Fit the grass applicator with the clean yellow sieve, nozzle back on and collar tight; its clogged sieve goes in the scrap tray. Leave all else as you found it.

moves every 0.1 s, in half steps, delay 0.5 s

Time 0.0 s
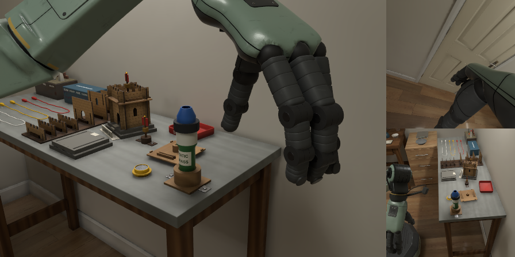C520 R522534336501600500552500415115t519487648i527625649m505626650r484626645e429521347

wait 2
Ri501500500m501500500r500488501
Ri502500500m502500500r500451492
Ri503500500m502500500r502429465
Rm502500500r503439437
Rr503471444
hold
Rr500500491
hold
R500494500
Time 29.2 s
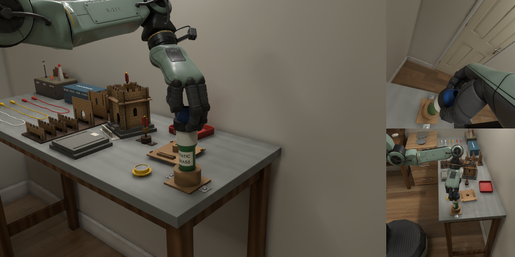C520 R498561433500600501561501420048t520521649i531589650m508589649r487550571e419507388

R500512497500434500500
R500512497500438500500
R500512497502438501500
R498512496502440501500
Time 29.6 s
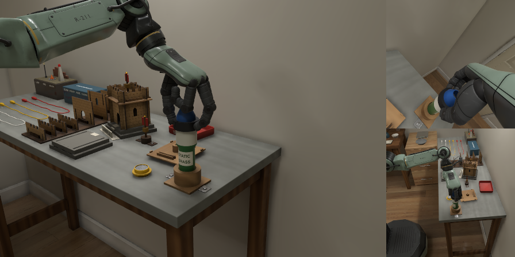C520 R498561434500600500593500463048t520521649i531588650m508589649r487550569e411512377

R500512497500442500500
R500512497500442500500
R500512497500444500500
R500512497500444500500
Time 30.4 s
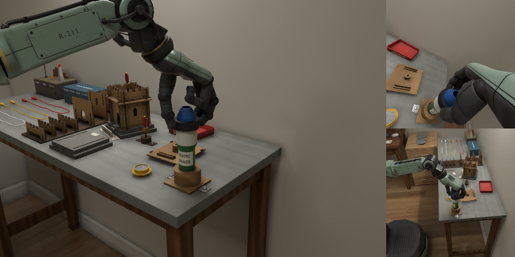C520 R498561434500600500583500555048t520521649i531588650m508589649r487551568e406516364

R501512498499432502500
R501512498499428502500
R501512498499424502500
R501512498499418502500
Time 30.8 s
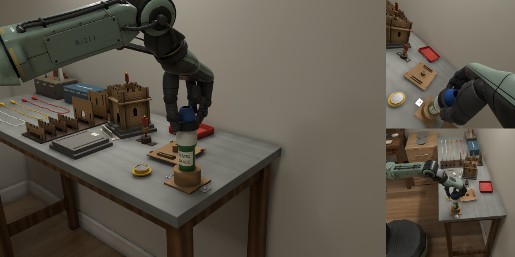C520 R497561433500600500547500588048t520521649i531588650m508589650r487551568e413514365

R501512498499414502500
R501512498498414503500
R501512498498416503500
R500512500499418502500
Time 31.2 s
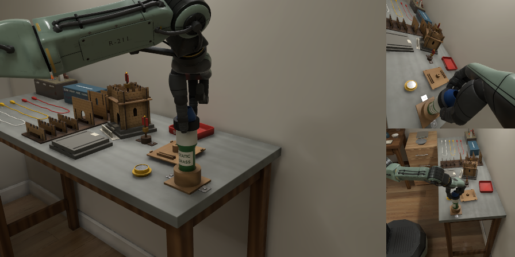C520 R497561433501600500497500600048t520521649i531588650m508589650r487551567e427509369

R500512500499420502500
R500512500497428500500
R500512500497444500500
R500512500499460502500
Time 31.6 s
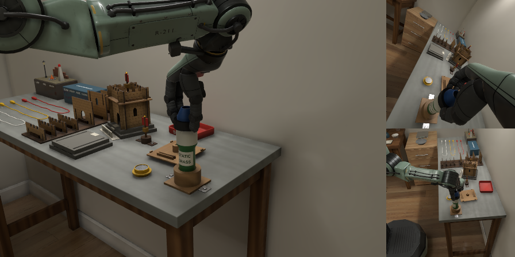C520 R498561433500600501438500578048t520521649i531588650m508589649r487551567e445498378

R500512500500478500500t500531492i499485497r500501500
R500512500498494499500
hold
hold
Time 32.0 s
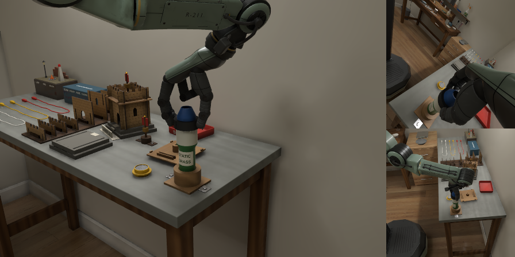C520 R498561433500600501406500533048t520521649i531588650m508589649r487551567e456485389

R502504501t501522496i499490498m500489497
R502500501t500506500i500497500m500497500
R502500501t500499500i500501500m500501500
hold
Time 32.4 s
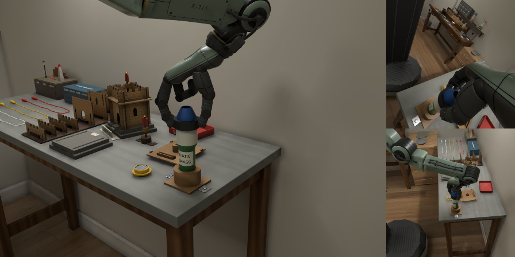C520 R498561433500600501402500520048t519521648i531588650m508589650r486551567e457482391

Ri500501500m500501500
Rt500500499i500501500
Rt500498500i500503500m500503500
R500500500500502500500t500494500i499508500m500507500r500498504
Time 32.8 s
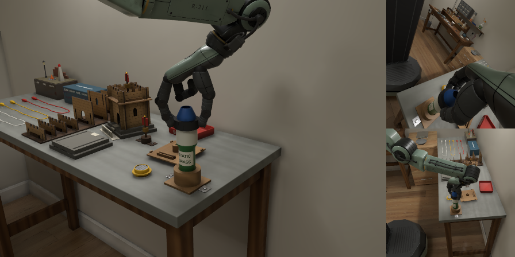C520 R498561433500600500402500520050t519520649i532589650m508590650r486552567e457483391

R500500500500514500500t500493501i499508500m500509500r500497507
R500500500500530500500t500496500m500505500r500497508
R500500500500552500500i500502500r500499507
R500500500500570500500r500500505
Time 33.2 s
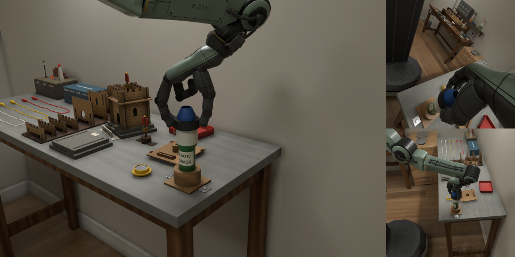C520 R498561433500600500402500520053t519519648i532591650m508592650r486552567e457483391

R498502499500580500500t500501500
R498500499501584498500r500500502
R498500499501586498500
R498502499503588500500
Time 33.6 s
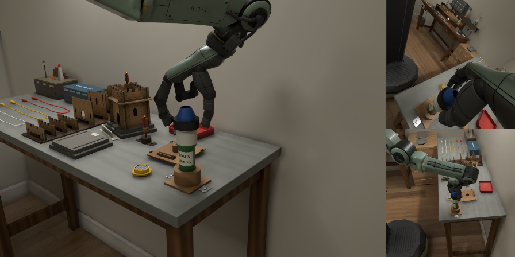C520 R498561433500600500407500536067t519513649i531599650m508600650r487548575e453488386

R498502499503586500500
R500500500500580500500
R500500500500576500500
R500502500501572498500
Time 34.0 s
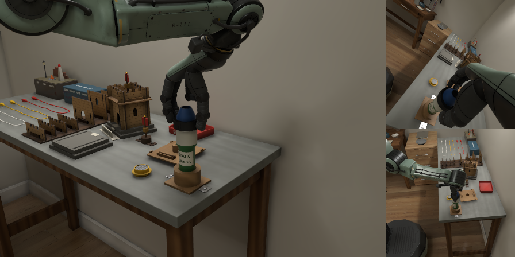C520 R498561433500600499438501579067t519514648i531599650m508599650r487549579e443499377

R499502502500568497500
R499500502500564497500
R500500500500562497500
R500500500500560497500
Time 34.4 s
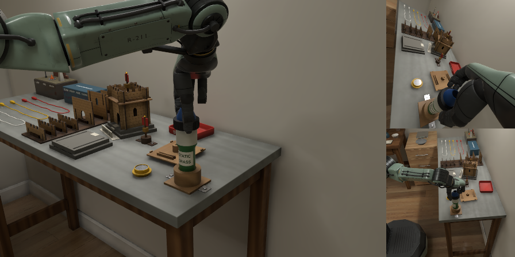C520 R498561433499600500505500600066t519514648i531599650m508599650r487548579e422512367

R500500500498558499500
R500502500498558499500
R502500501500558497500
R499500502500558497500
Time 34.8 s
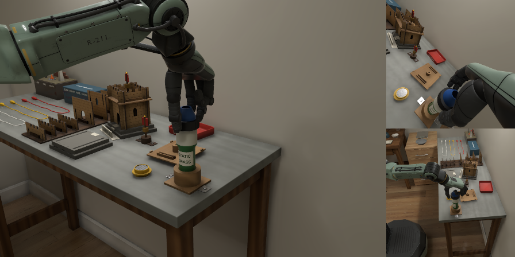C520 R498561433499600500554500584066t519514648i531599650m508599650r487548579e410515364

R499500502500558500500
R500500500499560502500
R500500500497562500500
R502500501498562499500
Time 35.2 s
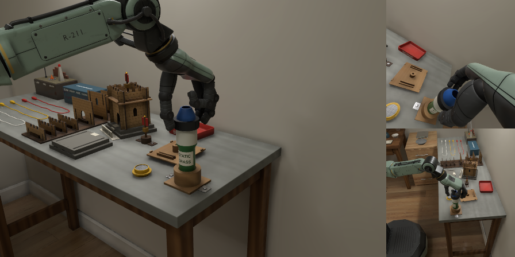C520 R498561433499600500586501552066t519514648i531599650m508599650r487548579e405516364

R502500501498568499500
R500500500497574500500
R499500502497576500500
R500500503499580502500
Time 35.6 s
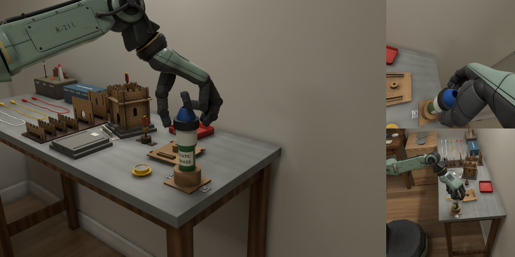C520 R498561433499600501599501514066t519514648i531599650m508599650r487548579e405516367

R502500501498584503500
R500500500498580503500
R499498502499572502500
R500498500499558502500
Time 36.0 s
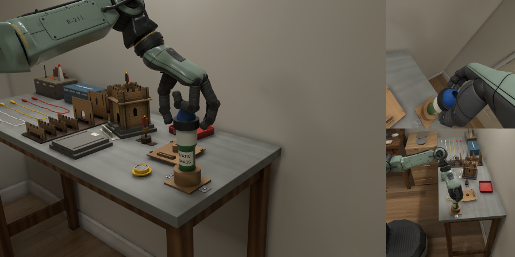C520 R498561433500600501590500456066t519514648i531599650m508599650r487548579e413512379

R500498500498542503500
R500498500498522503500
R500498500499508502500
hold
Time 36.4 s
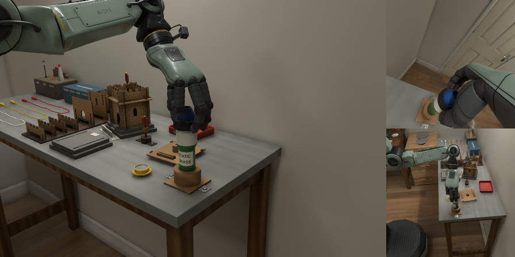C520 R498561433501600501548501412066t519514648i531599650m508599650r487548579e424503393

hold
Rt500502500i500498500m500498500
Rt500505500i500495500m500495500
Rm500495500
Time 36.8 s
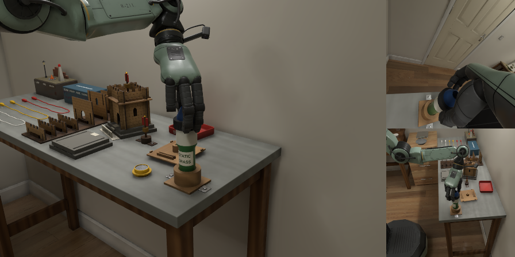C520 R498561433500600500523500403066t519514648i531599650m508599650r487548579e430498398

Rt500505500i500495500m500495500
Rt500504500i500495500m500495500
Ri500495500m500495500
Rt500498500i500495500m500495500
Rt500503500i500499500m500498500
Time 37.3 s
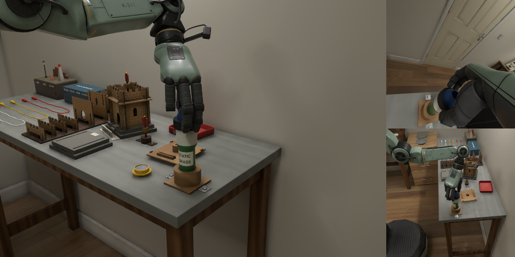C520 R498561433500600500523500403061t519516648i531596650m508596650r487548579e430498398

Rt501516498i499494499m500494498r500500498
Rt502529495i499490498m500490497r500500496
Rt503532492i498486497m499486495
R500506500t503532492i498484497m499484495r500500496
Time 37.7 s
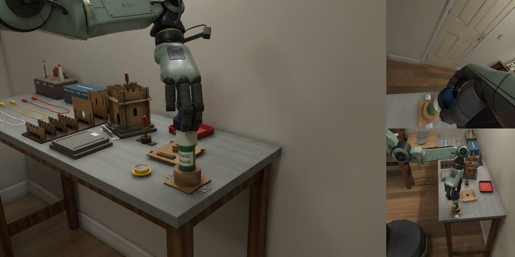C520 R498561433500600500523500403053t519519649i531591650m508591650r487548579e430498398

R498512499500498500500i498483497r500500497
R498512499500486500500r500500497
R498512499500468500500r500501497
R498512499500446500500
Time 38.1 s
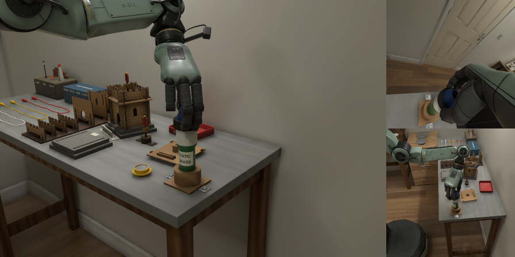C520 R498561433500600500523500403049t519521649i531590650m508590650r487549577e430498398

R498512499500428500500t501531493r500501497
R498512499499418502500
R498512499499416502500r500501497
R500512497500418500500
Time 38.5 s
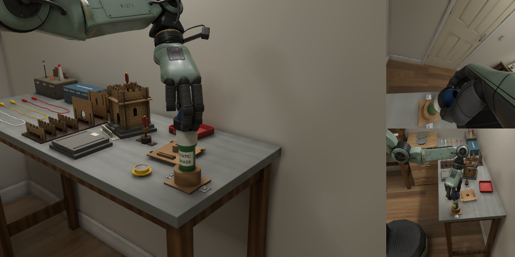C520 R498561433500600500530500405048t520522648i531590650m507589649r487549573e427500396

R498512499501422498500
R498512499500424500500m500485496r500501499
R498512499500428500500
R498512499500434500500
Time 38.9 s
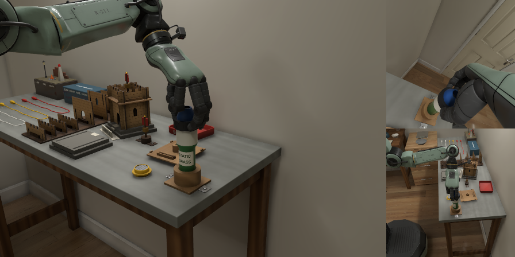C520 R498561433500600500575500434048t520522649i531590650m507589649r487550570e416510383

R498512499500438500500
R500512497500438500500
R500512497502440501500
R498512499502442501500
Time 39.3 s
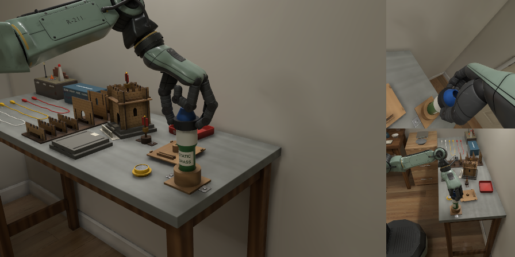C520 R498561433500600500598500480049t520522649i531589650m507589649r487551568e409514373

R498512499500442500500t500531492
R498512499500442500500
R498512499500442500500
R498512499499440502500
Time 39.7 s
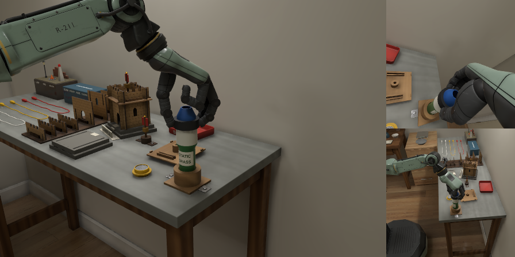C520 R498561433500600500596500528048t520522649i531589650m507589649r487551567e405516366

R501512498499438502500
R501512498499438502500
R498512499499434502500
R498512499500428503500
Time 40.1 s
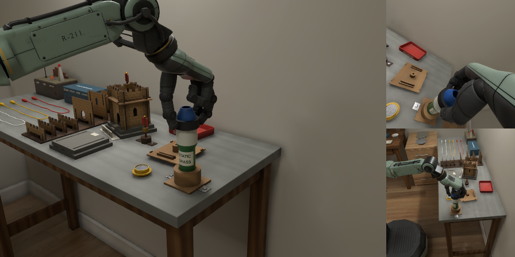C520 R498561433501600500571499571048t519522648i531589650m507589649r487551567e408516364

R501512498500426503500
R501512498499422502500
R500512500499418502500
R500512500499414502500
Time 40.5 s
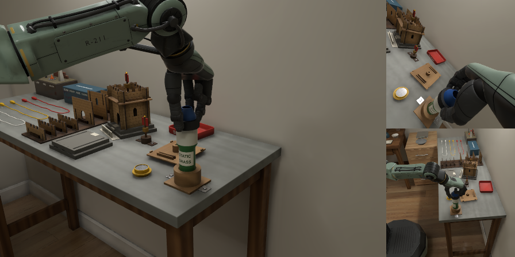C520 R498561433501600500532500595048t519522648i531589650m508589649r486551567e418513366

R500512500499412502500
R500512500499414502500
R500512500497416500500
R500512500497424500500
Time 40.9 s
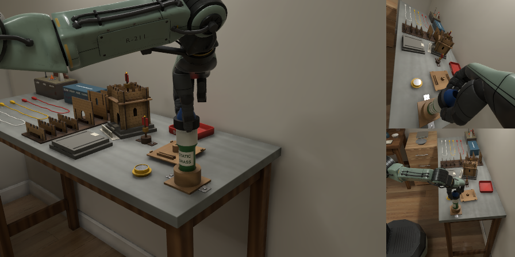C520 R498561433501600501475500597048t519522648i531589650m507589649r487551567e434506372

R498512499499440502500
R498512499499456502500
R498512499497476500500
hold
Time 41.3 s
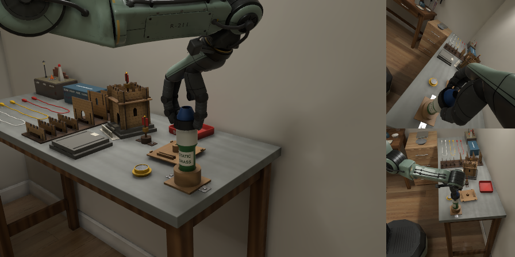C520 R498561433500600501421500561048t519522648i531589650m507589649r487551567e450493382

hold
R500502500
R500494500
R500488500
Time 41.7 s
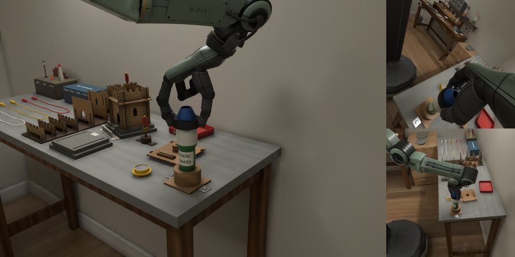C520 R498561433499600501403499525048t519522648i531589650m507589649r487551567e457483390

R500482500
R498486499
hold
hold
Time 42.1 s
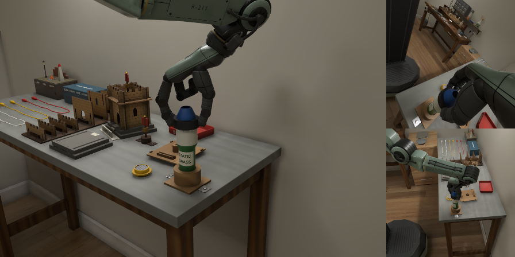C520 R498560433499600500403500524049t518522648i531589650m508589650r487551567e456484390

hold
hold
R500498500500504500500
R500494500500508500500
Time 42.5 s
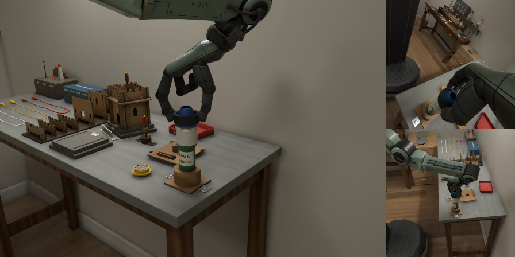C520 R498558433500600500403500524049t518522648i531589650m508589650r487551567e455485389

R500494500500510500500
R500494500500510500500
R500494500500510500500
R500494500500510500500
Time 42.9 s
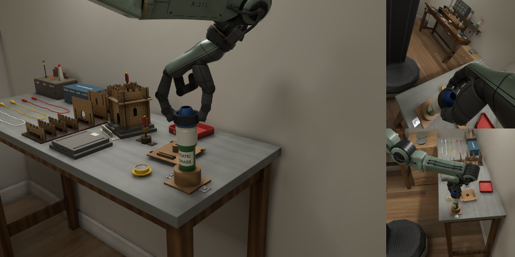C520 R498558433499600500403500525049t518522648i531589650m508589650r486551567e455485389

R500494500500512500500t503531493m500485496
R500492500501514498500
R498488499500522500500
R498482499502528501500
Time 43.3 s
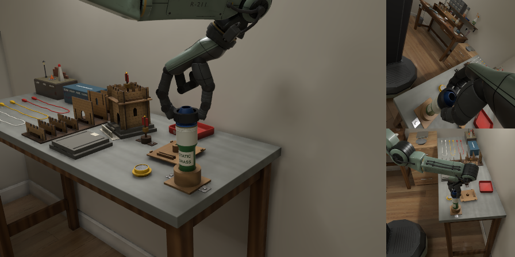C520 R498556433500600500405500532049t518522648i531589650m508589650r487551567e454487388

R500480500502532501500
R500480500500534500500
R500484500500530500500
R498486503500524500500
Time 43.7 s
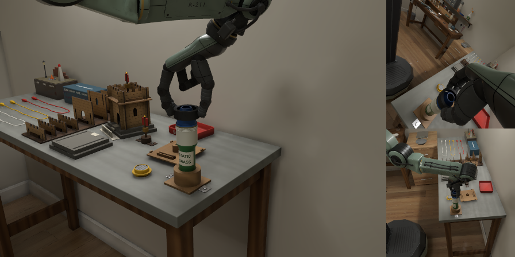C520 R498554433500600500409500542049t518522648i531589650m508590650r487551567e452490385

R482486515500516500500
R463490528500508500500t504531493
R442496547500508500500
R427504561500512500500
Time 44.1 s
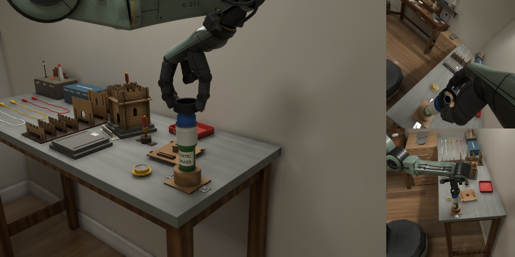C520 R498550433500600500422500563049t518522648i531589650m508590650r486551567e447496380

R422518565500516500500
R424530564502518501500
R427544559502520501500
R433556553502520501500
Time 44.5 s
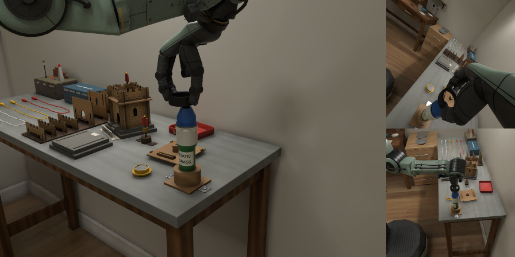C520 R494547436500600500429500570049t518522648i531589650m508590650r487551567e443499380

R441568549503520500500
R448576546503520500500
R454584538503518500500
R463590532501518498500
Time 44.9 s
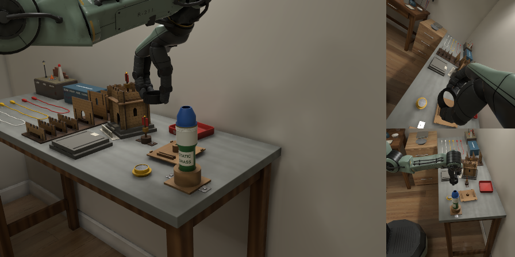C520 R475552452500600499439500579049t519521648i531589650m508589650r487551567e428506381

R470594525501516498500
R479592519503512500500
R488578511503508500500
R495560504501504498500
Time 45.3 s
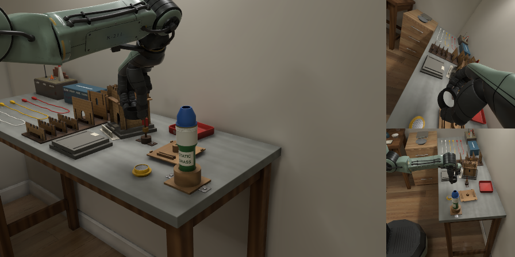C520 R464565461499600499451500587049t519521648i531589650m508589650r487551567e420509380

R500544500
R501530498
R501516498
hold
